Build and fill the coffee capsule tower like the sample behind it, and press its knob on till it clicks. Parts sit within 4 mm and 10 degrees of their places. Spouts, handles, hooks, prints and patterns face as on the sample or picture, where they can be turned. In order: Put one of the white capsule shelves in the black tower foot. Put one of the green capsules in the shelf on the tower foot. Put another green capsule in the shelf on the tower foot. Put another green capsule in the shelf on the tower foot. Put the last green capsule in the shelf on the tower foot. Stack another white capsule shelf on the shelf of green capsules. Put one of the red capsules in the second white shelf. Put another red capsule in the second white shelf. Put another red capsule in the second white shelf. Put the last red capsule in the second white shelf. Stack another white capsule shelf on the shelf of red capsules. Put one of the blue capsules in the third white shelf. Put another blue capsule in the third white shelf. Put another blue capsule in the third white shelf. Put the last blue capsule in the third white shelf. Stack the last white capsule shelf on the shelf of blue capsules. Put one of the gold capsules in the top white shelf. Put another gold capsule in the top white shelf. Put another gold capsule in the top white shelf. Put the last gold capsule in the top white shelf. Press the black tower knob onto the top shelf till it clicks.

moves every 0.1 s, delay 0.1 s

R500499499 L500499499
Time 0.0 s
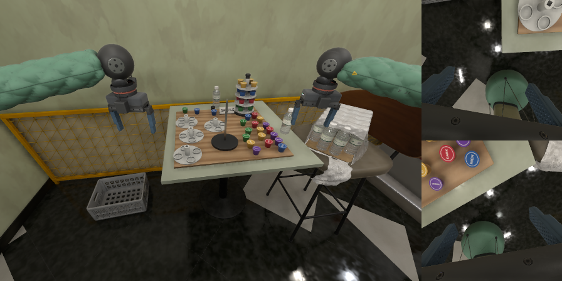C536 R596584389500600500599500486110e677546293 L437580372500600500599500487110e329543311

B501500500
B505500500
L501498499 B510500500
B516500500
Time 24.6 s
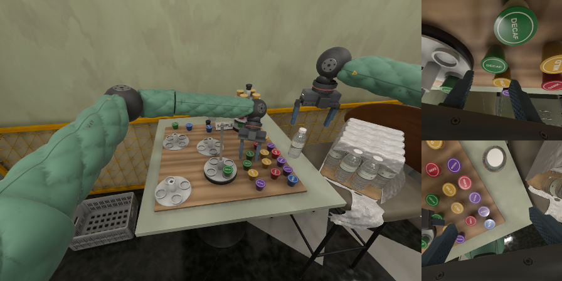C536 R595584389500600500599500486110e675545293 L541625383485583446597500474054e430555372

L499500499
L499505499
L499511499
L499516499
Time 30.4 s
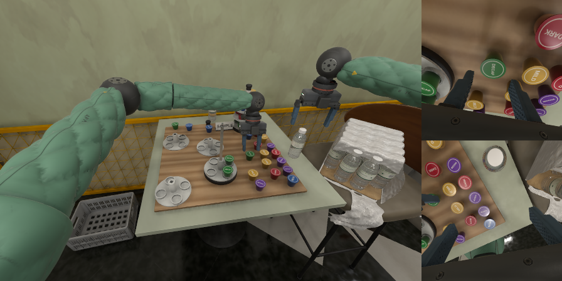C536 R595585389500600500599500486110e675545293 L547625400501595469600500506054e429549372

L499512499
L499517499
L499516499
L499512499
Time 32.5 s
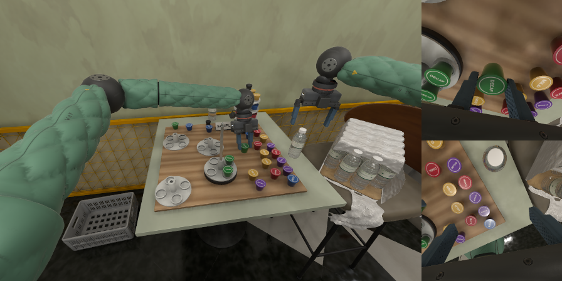C536 R595584389500600500599500486110e675545293 L538622400510595471595500532041e416546370

L472497504500481500500
L472497502500481500500
L471497499500481500500
L472496496500482500500
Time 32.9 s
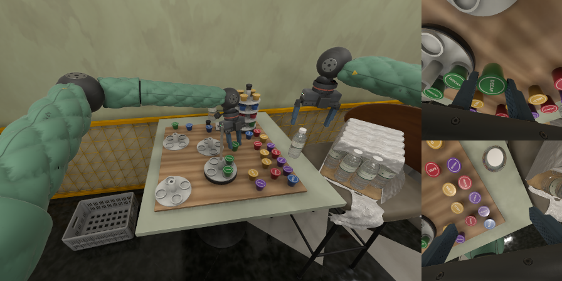C536 R595584389500600500599500486110e676545292 L527621401517595475582500557041e403544367

L472497493500481499500e472499490
L473497490500481500500e470496488
L474497487500481500500e473495488
L476497485499481500500
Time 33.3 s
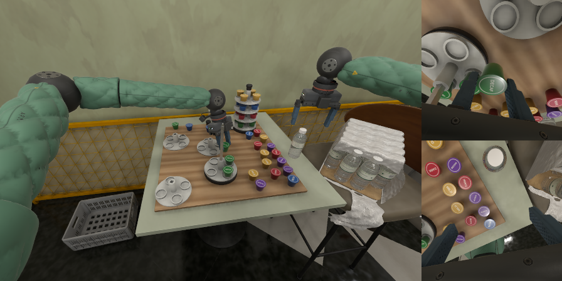C536 R595584389500600500599500486110e676545292 L516620399524595481564500577041e388542361

L476497484499481500500
L479500483500482500500
L485501484500486500500
L491503487500490500500
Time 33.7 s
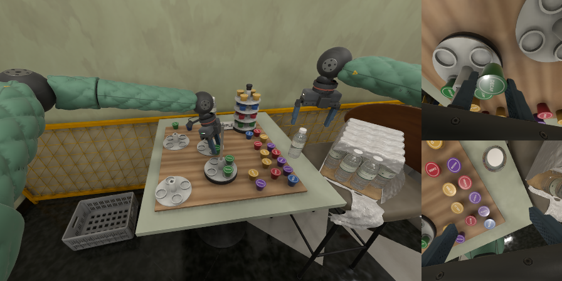C536 R595584389500600500599500486110e676545293 L507620393528595487541500591041e376539355

L497507491500494500500
L501508494500497500500
hold
L500500499500499500500
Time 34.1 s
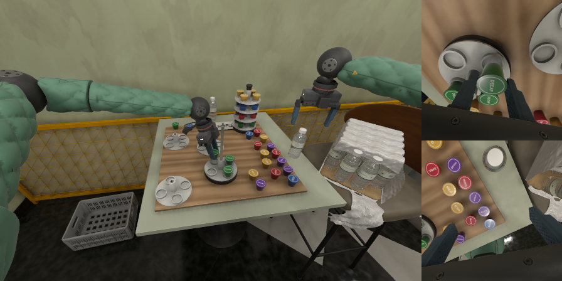C536 R596584389500600500599500486110e676545293 L506623389529595490532500595041e373540354

hold
hold
hold
L500502498
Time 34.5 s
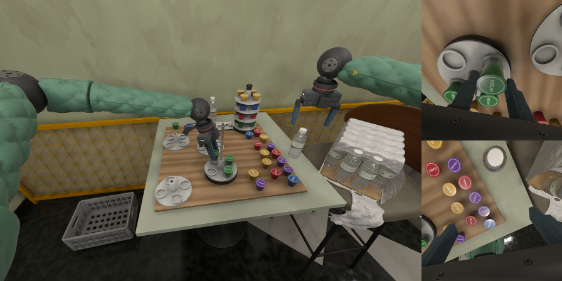C536 R595584389500600500599500486110e676545293 L506623389529595490531500595041e374540354

L500506498
L499509498
L499508499e506504504
L499506498e506505504
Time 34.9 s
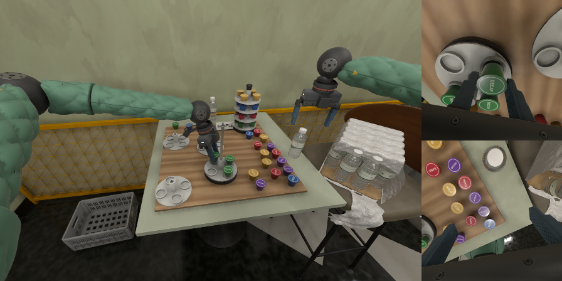C536 R595584389500600500599500486110e676545293 L506626389529595490531500595041e374541354

L500503499500500500513e506505504
L499502499
hold
hold
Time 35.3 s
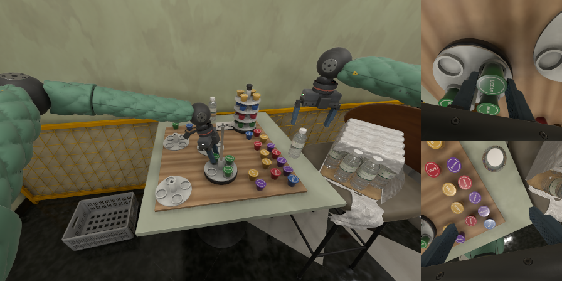C536 R595584389500600500599500486110e676545293 L506628389529595490531500595052e374542354

L498497499
L497490502
L494481506501501500500
L487477517501502502500
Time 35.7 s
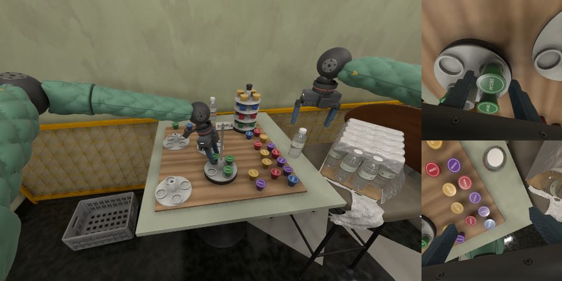C536 R595584389500600500599500486110e676545293 L505626389529595490531500595054e374541354

L479477527502502504500
L473478536502503506500e503489500
L468478541503504508500e505488501
L467477543504505509500e509487503
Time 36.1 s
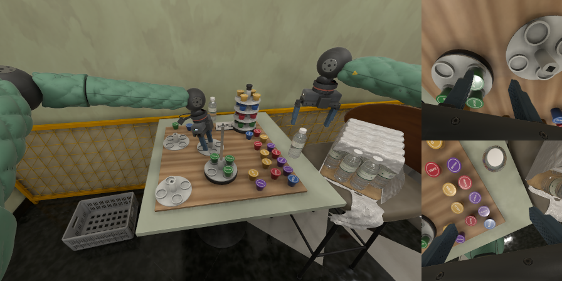C536 R596584389500600500599500486110e676545293 L497617401523597491534500594054e372537352

L467477543504505509500e509489503
L467479544504505509500e512491505
L466483545504505509500e513493506
L465490546504505509500
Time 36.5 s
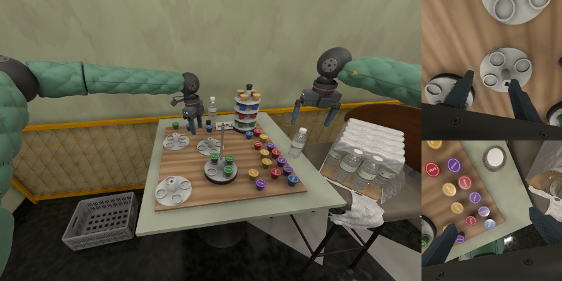C536 R595584389500600500599500486110e676545293 L483609420510599495541500591054e374531352

L464498547505505509500
L465507546505505509500
L465513545505506509500e518507511
L467519544505505508500e519510512
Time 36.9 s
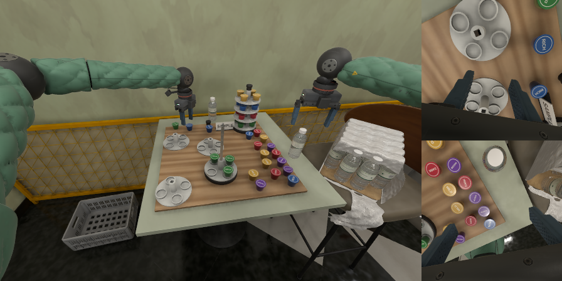C536 R596585389500600500599500486110e676545292 L469609439498600500548501588054e377530353

L468523543506505508500e520513513
L468525542506505508500e521517514
L469523541506505508500e522518514
L472519538506504507500e522516513
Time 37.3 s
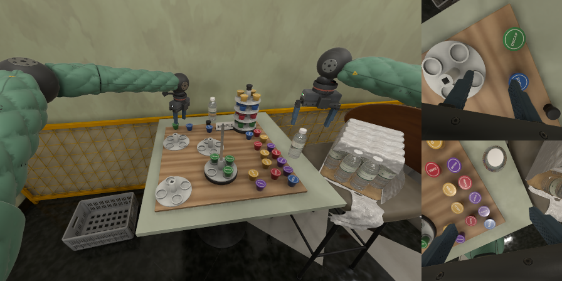C536 R595585389500600500599500486110e676545292 L456619456487599508554501584054e382533357

L475515533505504506500
L482510524
L487506516502501502500
L493503508
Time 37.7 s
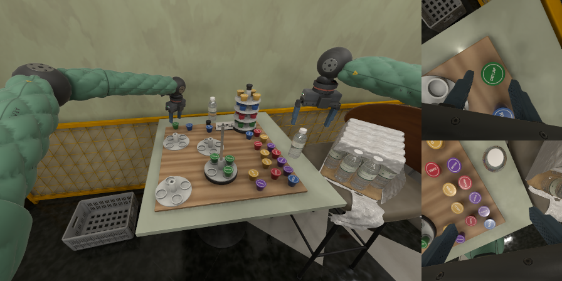C536 R595584389500600500599500486110e676545292 L447624469481597513557501582054e387537360

hold
hold
hold
hold
L500506498
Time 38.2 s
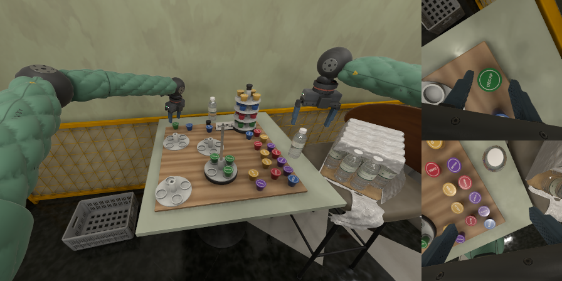C536 R595584389500600500599500486110e676545292 L446625470480597514558500582054e388538360

L500513497
L500517497
L500516498
L500512499
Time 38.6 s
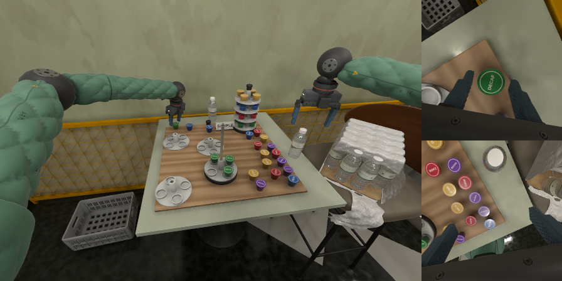C536 R595584389500600500599500486110e676545292 L446631470480597514558500582054e388541360

L500507499
L500502499
hold
L499499499500500500485
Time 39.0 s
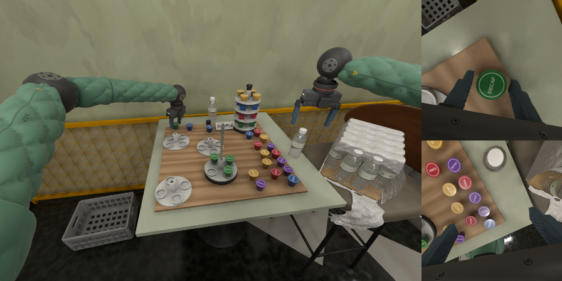C536 R595584389500600500599500486110e676545292 L446634470480597514558500582054e388543361

hold
hold
L499498499500500500496
L500497498
L501488496500501500500e508498503
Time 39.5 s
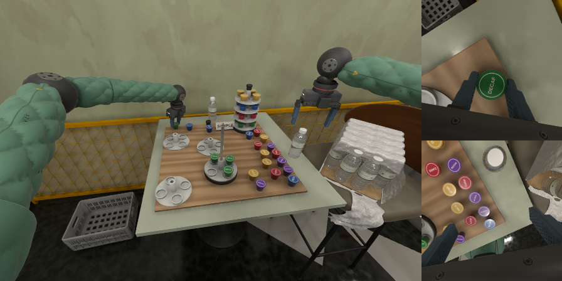C536 R595584389500600500599500486110e676545292 L446634470480597514558500582041e388543361

L503479492500502500500e504491500
L508473485501508500500
L512475477500514500500
L513482474500518500500
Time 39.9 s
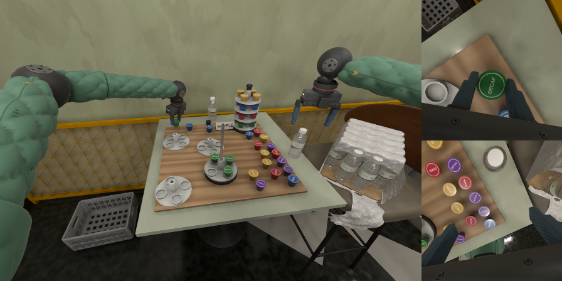C536 R595584388500600500599500486110e676545292 L449627466481597516564500577041e386538359

L512489475499519499500
L512494475499520500500
L513495475500520500500e493499496
L513495475500520500500e494497496
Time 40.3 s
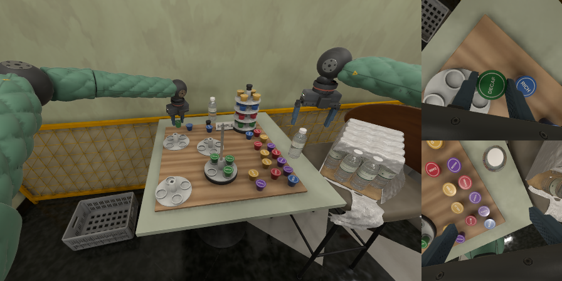C536 R596584389500600500599500486110e676545292 L454623456486597520582500557041e379535355

L513495474500520499500
L513497474499520500500
L513498474500520500500
L514498474500520500500
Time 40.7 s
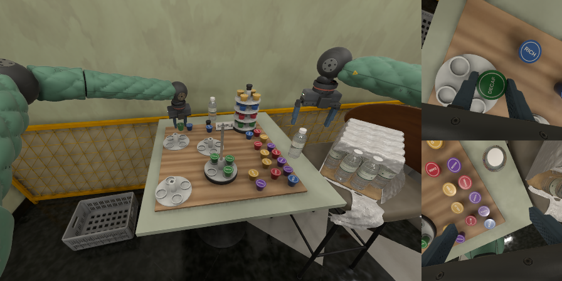C536 R596584389500600500599500486110e676545292 L460621446492597523595500531041e373533352

L513498474500519500500
L513498474499520500500e496502498
L513498474499520499500e498501499
L513498474500520499500
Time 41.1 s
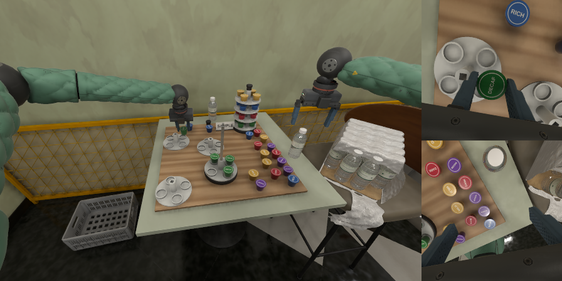C536 R596584389500600500599500486110e676545292 L466621435499597524600500503041e368533349

L513498474500520500500
L513498474500520500500
L513498474500520500500
L513498474500520500500e499503500
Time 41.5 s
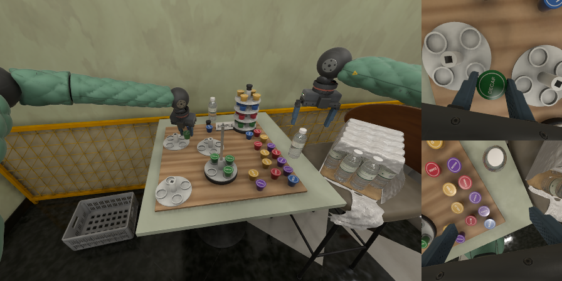C536 R596584389500600500599500486110e676545293 L471621425506597524597500474041e365533347

L513498474500519500500e501502501
L514497473500520500500e501502501
L513498474499520500500e500504501
L513498474499520500500e501505502
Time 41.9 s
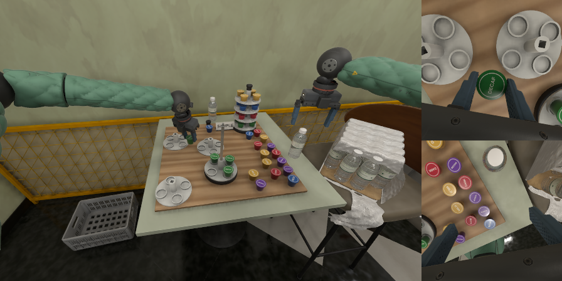C536 R596584389500600500599500486110e676545293 L477620414512597521586501448041e363533345

L513499473500520500500e501505502
L514498473500520500500e501503502
L513498474500520500500e503504503
L513498474500519500500e504505504
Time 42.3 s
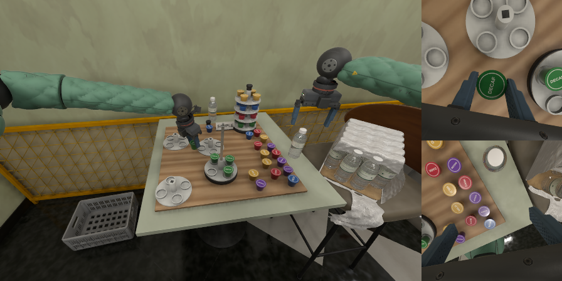C536 R596584389500600500599500486110e676545293 L483620404518597517567501426041e362533344

L513498473500520499500e505504504
L513498473499520499500
L512498474499520500500
L513499473500520500500
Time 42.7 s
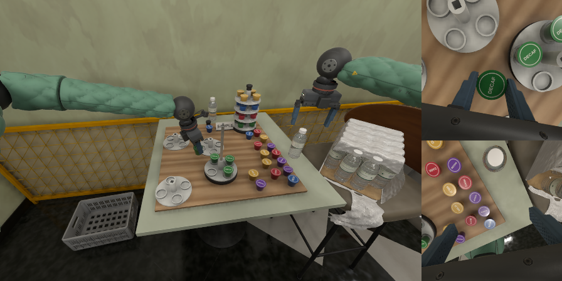C536 R596584389500600500599500486110e676545293 L488620393522597510544500410041e361534344

L513498474500520500500
L513498474500520500500
L513498474500519500500e511503508
L514499473500519500500e510502508
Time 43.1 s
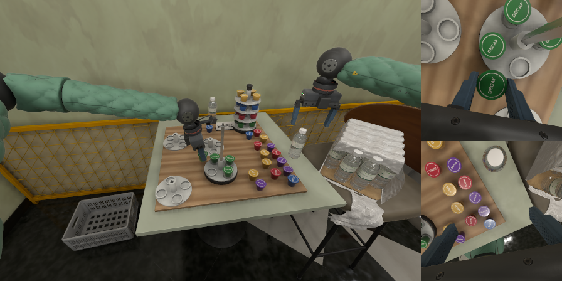C536 R596584389500600500599500486110e676545293 L494620383524597504517500401041e363535346

L515499473500519500500e512501509
L514501476500516500500
L513501482500512500500
L510505491499508500500
